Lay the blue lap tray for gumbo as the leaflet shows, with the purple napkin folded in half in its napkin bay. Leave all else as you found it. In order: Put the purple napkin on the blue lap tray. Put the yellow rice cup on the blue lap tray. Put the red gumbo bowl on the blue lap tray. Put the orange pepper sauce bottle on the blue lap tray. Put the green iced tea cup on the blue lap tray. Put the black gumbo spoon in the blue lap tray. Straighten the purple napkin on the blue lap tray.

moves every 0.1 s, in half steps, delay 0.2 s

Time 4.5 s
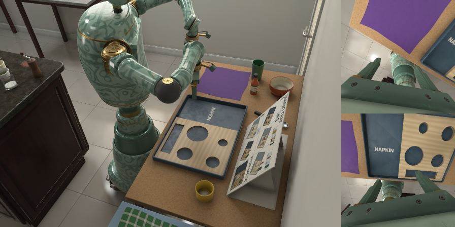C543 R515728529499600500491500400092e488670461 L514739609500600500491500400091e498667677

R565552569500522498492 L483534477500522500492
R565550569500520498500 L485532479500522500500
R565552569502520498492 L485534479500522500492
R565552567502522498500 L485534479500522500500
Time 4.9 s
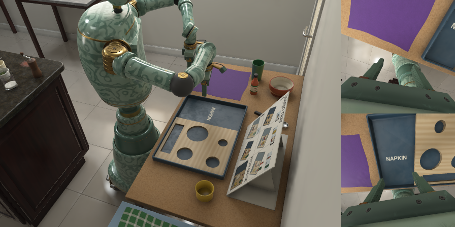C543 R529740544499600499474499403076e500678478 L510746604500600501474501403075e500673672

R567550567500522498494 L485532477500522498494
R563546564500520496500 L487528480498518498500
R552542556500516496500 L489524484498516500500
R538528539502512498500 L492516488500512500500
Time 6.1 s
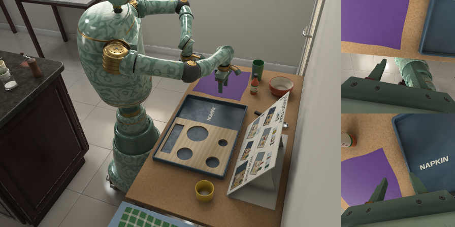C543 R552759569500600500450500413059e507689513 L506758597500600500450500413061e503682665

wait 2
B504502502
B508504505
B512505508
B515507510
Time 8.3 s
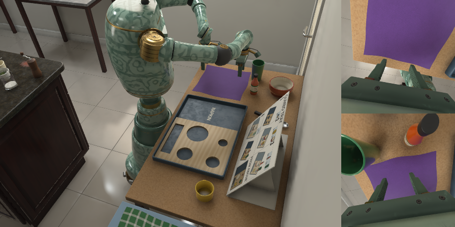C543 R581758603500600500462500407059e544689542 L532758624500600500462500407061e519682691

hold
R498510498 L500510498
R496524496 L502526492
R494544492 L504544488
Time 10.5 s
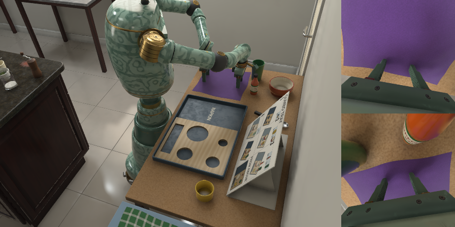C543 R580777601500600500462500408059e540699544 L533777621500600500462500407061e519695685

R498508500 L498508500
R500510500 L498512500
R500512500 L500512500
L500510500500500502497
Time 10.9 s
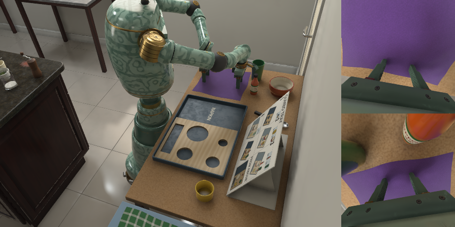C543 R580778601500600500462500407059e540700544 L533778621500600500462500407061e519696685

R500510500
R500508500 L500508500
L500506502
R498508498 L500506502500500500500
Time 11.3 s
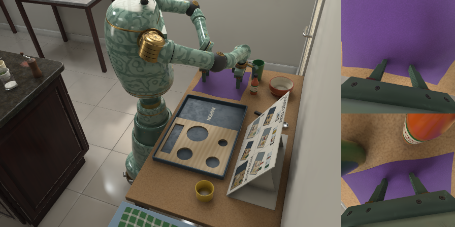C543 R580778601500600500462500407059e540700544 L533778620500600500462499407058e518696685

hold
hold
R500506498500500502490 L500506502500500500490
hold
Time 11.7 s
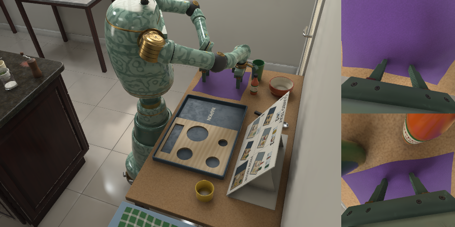C543 R580778601500600500462500407059e540700544 L533778620500600499462499407058e518696685

R502508498498500500490 L502506500500500500490
R502508498498500500490
R502506496500500500490 L502506498500500500490
R502506496500500500490 L504506498
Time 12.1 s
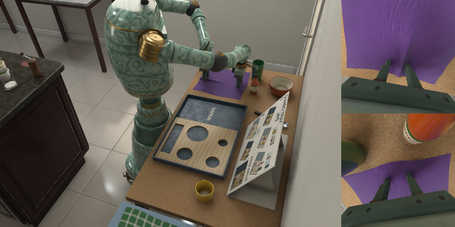C543 R580778601500600500462500407045e540700544 L533778621500600499462499408039e518696685

R504506496498500500490 L504506498500500500490
R506508498498500500490 L506506498
R506508496500500500490 L506506498500500500490
R506506494500500500490
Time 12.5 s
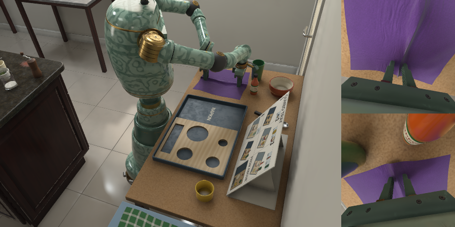C543 R580778601500600500462500407020e540700545 L533778620500600500462499408020e518696685

R506506494498500500492 L506506500500500500494
R506508496498500500495 L506506500500500500494
R506508496 L508506500
hold
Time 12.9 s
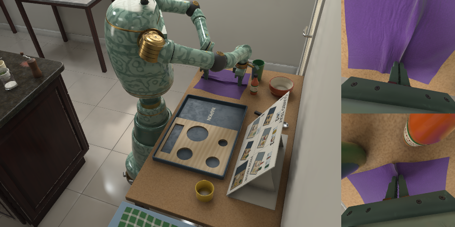C543 R581778601499600500463500407002e540700545 L533778620499600499462499408002e519696684

R508506496 L508506500
hold
hold
hold
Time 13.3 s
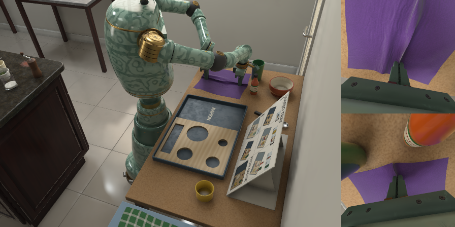C543 R581778601499600500463500407002e540700545 L534778620499600500462499408002e519696684

R504490496500502498500 L508488500500498498500
R504468496 L508466500500498496500
R500432500 L502432498
R496404500 L496406498
R496392500 L496394500
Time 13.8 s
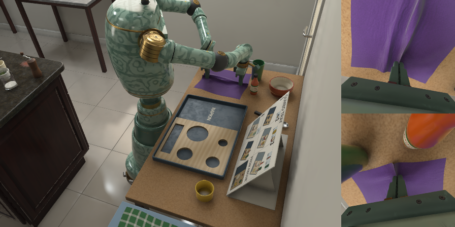C543 R582775600500600500462500408002e541698543 L535775620500600500462500407002e520694685

R498394500 L500392500
R500398500 L500398500
R498410500 L498412500
R498434500e504468494 L498434500
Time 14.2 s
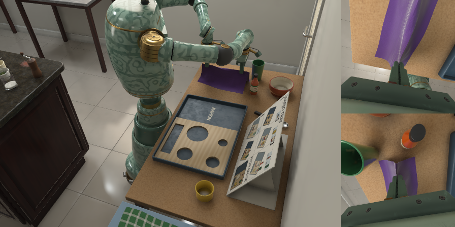C543 R581753600501600500462501408002e545685537 L535752620501600499462500407002e522679688

R498462500 L498460500
R500484500 L500482498
hold
L500498500
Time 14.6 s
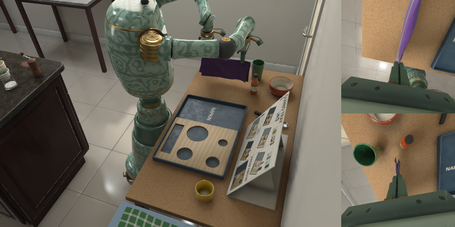C543 R581738600500600500462500408002e547677535 L535738620501600500462500407002e522668689

hold
L498500500
hold
hold
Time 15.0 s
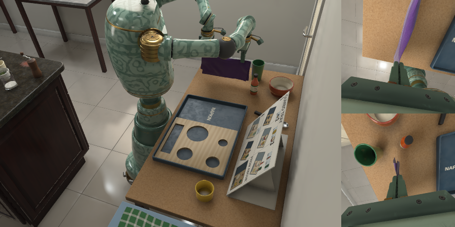C543 R581738600500600500462500408002e547676536 L535737620501600500462500407002e522667689

R498500500
hold
hold
hold
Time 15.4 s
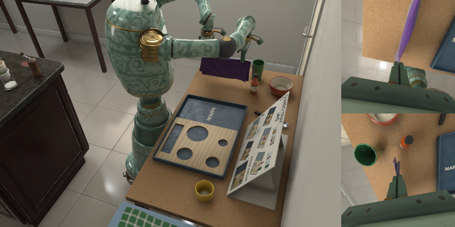C543 R581738600500600500462500408002e547676536 L535737620501600500462500407002e522667689

B499499498
B493494488
B483487474
R496496494500500498500 B474480460
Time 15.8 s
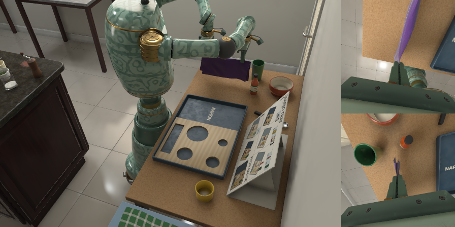C543 R581738600500600500462500408002e547676535 L535737620501600500462500407002e522667688

B468475451
L496498496502500500500 B465473446
B465474447
B469477453
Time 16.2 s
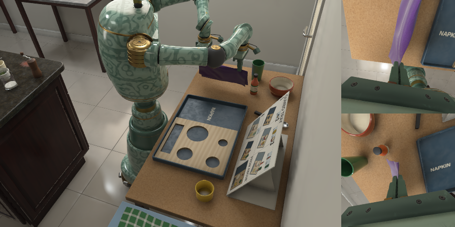C543 R574738581500600500453500411002e530676516 L530737604501600499454500411002e523667670

B476482464
B485488476
hold
hold
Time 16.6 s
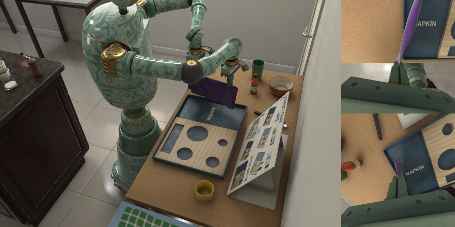C543 R555737546501600500440500420002e506676493 L516737577501600500440501420002e521667647

hold
hold
hold
hold
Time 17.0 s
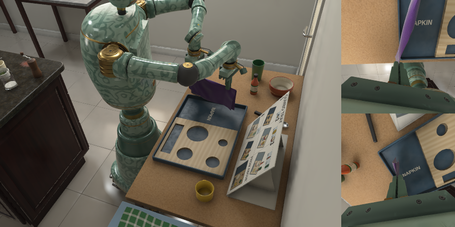C543 R555738544500600500438500421002e504676491 L515738575500600500439500421002e521667644

hold
hold
hold
hold
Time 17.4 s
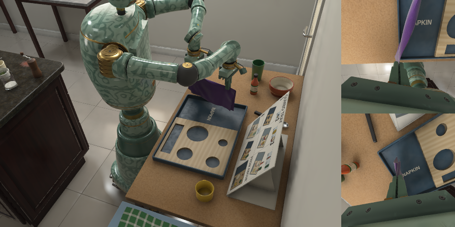C543 R554738544500600500438500421002e504676491 L515737575501600500439500421002e521667644

R512498508500492500500 L502498496500492500500
R527498519500482500500 L506498490500482500500
R533496525500474500500 L509498486500476500500
R535498525500472500500 L509500484500472500500
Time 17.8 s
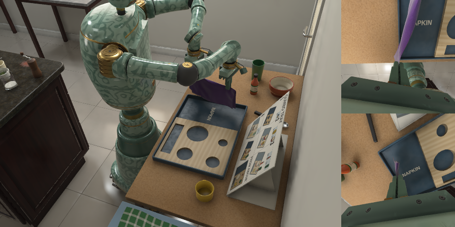C543 R555738544500600500440500420002e504676492 L515737575500600500441500419002e521667644

R529512521504474498500 L507512482502474498500
R520530511506480498500 L505528480506480498500
R506548490508488496500 L497548472508488496500
R491560472510496494500 L487560465508496496500
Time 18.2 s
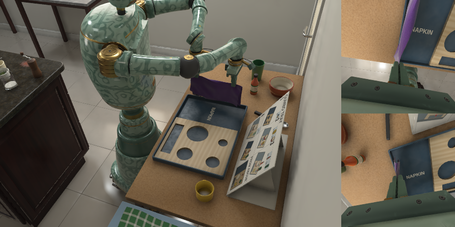C543 R562739550500600501457501409002e506676503 L517738571501600501457501410002e522666639

R480560457510500496500 L480560457508500496500
R478552451508500498500 L478552451506500496500
R478550451506500498500 L478550451506500496500
R478550451506500498500 L478550451506502498500
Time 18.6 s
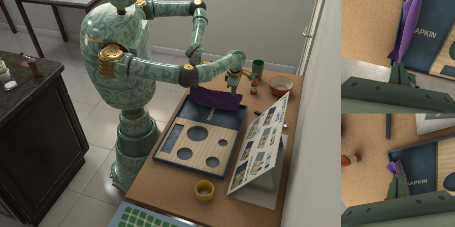C543 R562751544503600507462508408002e503684495 L515751564503600508463508408002e523672626

R478550451506500498500 L478548451504502498500
R478548453506500498500 L478546453504500496500
R480542459506500498500 L480540457504500496500
R483534463504500498500e473528465 L483534463504500498500
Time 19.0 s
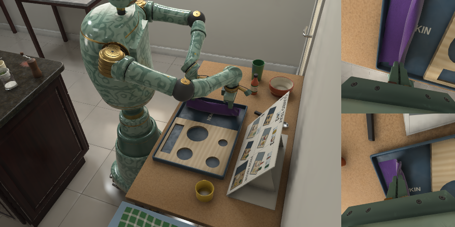C543 R558761535505599512463513408002e498691483 L511761554504599512462513408002e520680610

R485530467504500498500 L485530467504500498500
R485528469504500498500 L485528469504500498500
R489522474504500498500 L487522474502500498500
R491516480 L491514482502500498500
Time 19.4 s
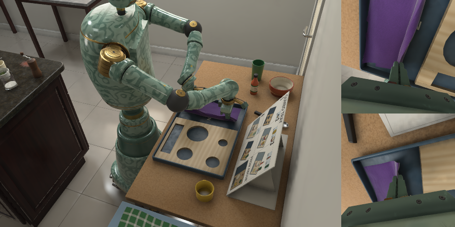C543 R553771525507598516463517409002e492697475 L507771544506598516463518409002e514686599

R494508490502500500500 L496508490
R498502498
hold
hold
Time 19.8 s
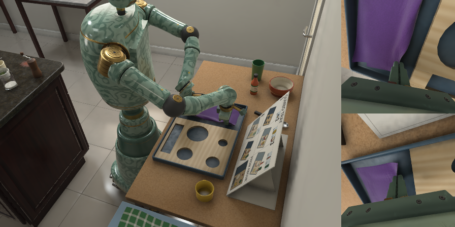C543 R552775520508598518463520409002e489699471 L505774539507598519463520409002e511689593

hold
hold
R500498500500500500528 L498500500500500500528
R498498498 L498500498
R496498496 L496498494
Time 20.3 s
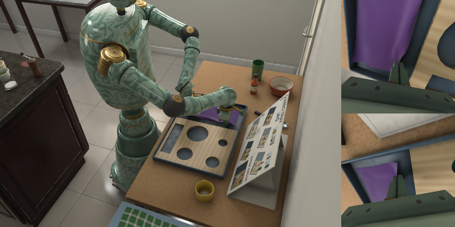C543 R552775520507598519463520409002e489699471 L505774539508598518463520409002e511690593

R496494492 L496494492
R493486486 L494486488
R493478484 L493476484
R494464488 L493462486
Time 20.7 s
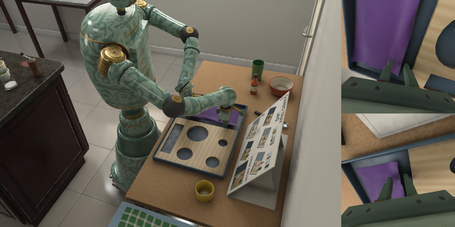C543 R551774519507598519463520409030e489699470 L505774538507598518463520409030e510689592

R494452490 L494454492
R496454494 L498456500
R496466488498502500500 L502462512
R486476461498506502500 L512464540498500502500
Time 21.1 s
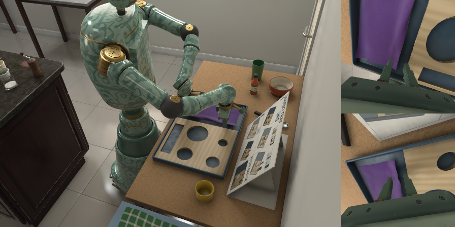C543 R550767516508598519463520409030e488694465 L504766535508598518463520409030e511685590

R473484429496512504534 L521466569496500502500e541472580
R468490411496514504500 L525468587494500502500e542478598
R466496405496514504540 L528472593494500504500
R464498405496516504535 L528474595494500504500
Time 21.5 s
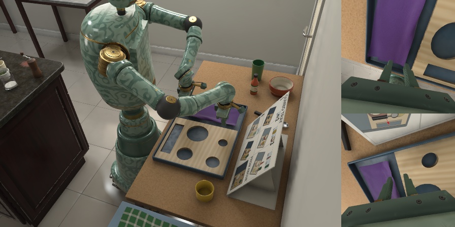C543 R547761507507598516458518411032e484690458 L506758544507598516463518409030e517678600

R464498403494516504500 L530474597494500502500
R466498405494514504500 L528474597494500504500
R466498403494514504500 L530474599494500504535
R464498403494516504500 L530474597496500504500
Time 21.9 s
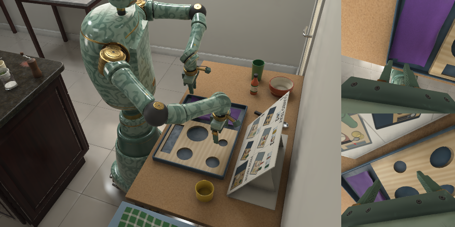C543 R540760486506599512448514416098e473687448 L512752564505599510462512408030e523673624

R464498405496516504500 L528474597496498504540
R464498403496514504500 L528472597494498504535
R466498403494514502500 L526474595494500502500
R466498403494516502500 L526476589496500502500
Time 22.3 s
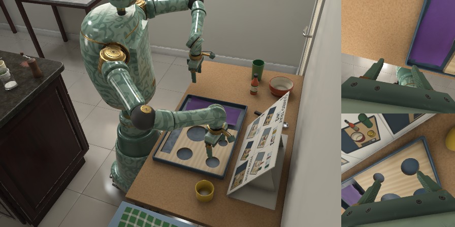C543 R533760467505600509439510421098e462684440 L518747582503600506462507408075e520669650

R466498405494516504500 L521480575496500502500
R466498403494514504500 L516486553498500502500
R466498403494514504500 L509492534498500502500
R469498413496514504500 L505496516
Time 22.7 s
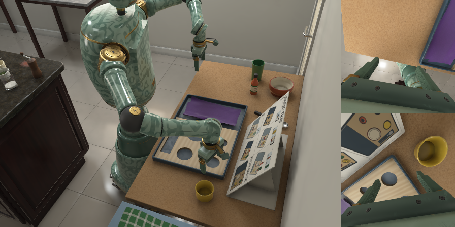C543 R525760443503600504429505429098e454682436 L523741604501600500462501407100e510667671

R473498427496512502500 L500498504
R482498449496508502500
R489500468498506502500
R495500486
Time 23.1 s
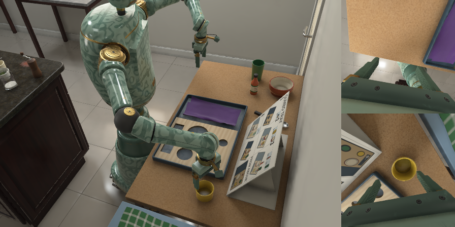C543 R519760424501600501422501437098e450681435 L525740608500600499462499407100e507667675

hold
R498498500
hold
hold
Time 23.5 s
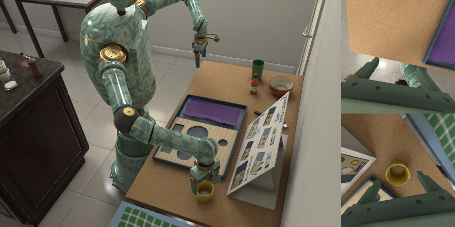C543 R517760419500600500421500439098e450681435 L525740608500600500462500407100e508667675

hold
R500512502
R498528504
R498544504
R498554502
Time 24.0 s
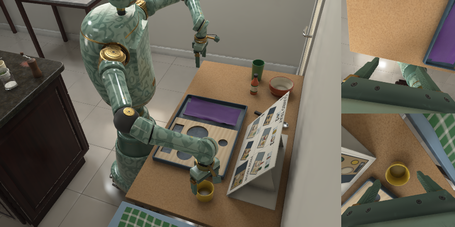C543 R517761419500600500421500439098e450681435 L525739608500600500462500407100e508667675

R498544502
R498526502498500498473
R498514502
R500504500500500500500
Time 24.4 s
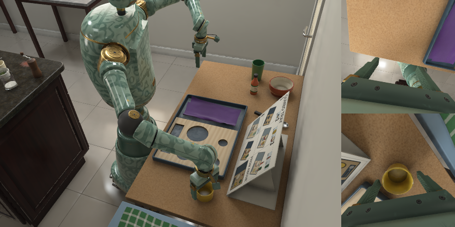C543 R517771420500600500421500439098e452685437 L525740608500600500462500407100e508667675

hold
hold
R498502500500498500496
hold
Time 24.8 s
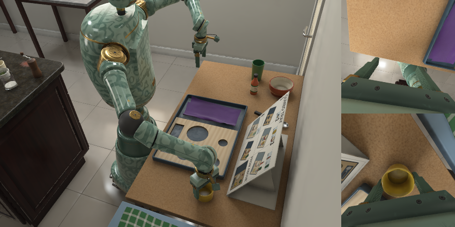C543 R517773420500600500421500439074e453686437 L525739608500600500462500407100e508667675

hold
R498486502
R494468510
R487444533
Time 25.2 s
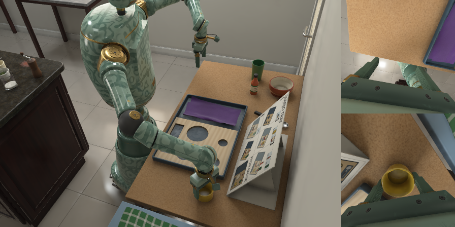C543 R517773420500600500421500438074e453686437 L525740608500600500462500407100e508667675

R476430559
R471432577
R467444587502502500500
R464464598
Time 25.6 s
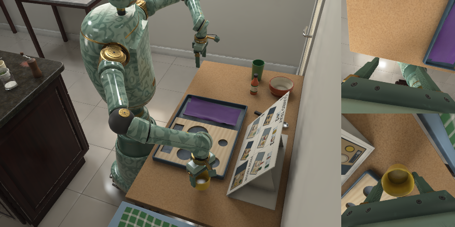C543 R513760429500600499421500438074e446680434 L525739608500600500462500407100e508667675

R462482600
R462500604
R464512602
R466520593
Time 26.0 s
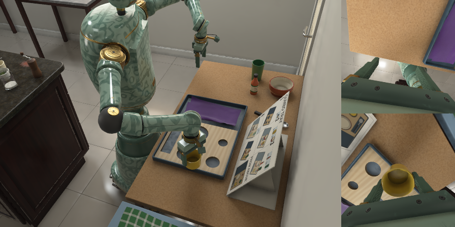C543 R505754450501600499421500439074e438676432 L525740608500600500462500407100e508667675

R469524581
R478518557
R487510535
R493506516
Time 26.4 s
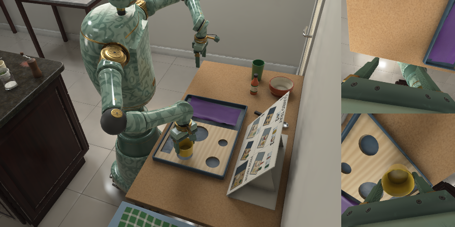C543 R498759469500600500421500439074e439679432 L525740608500600500462500407100e508667675

hold
R500498500
hold
hold
hold
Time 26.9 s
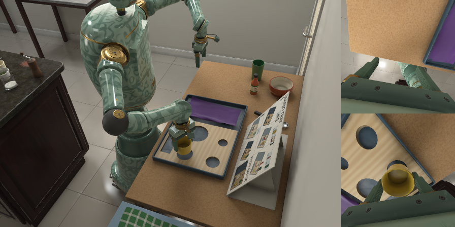C543 R497760472500600500421500439074e440680433 L525740608500600500462500407100e508667675

R500510500
R502524500
R502530498
R502532498
R500528500
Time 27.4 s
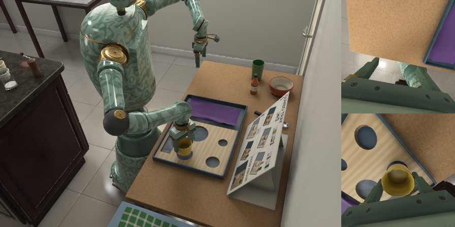C543 R498763472500600500421500439074e441681433 L525740608500600500462500407100e508667675

R498522500
R500516500
R500512500
R500506500
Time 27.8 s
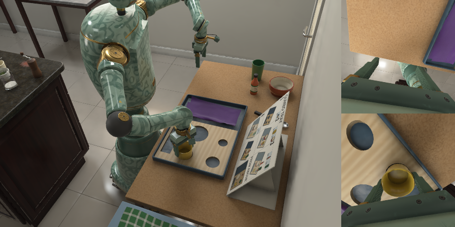C543 R498769472500600500421500439074e443684434 L525740608500600500462500407100e508667675

hold
hold
R498502500500500500518
hold
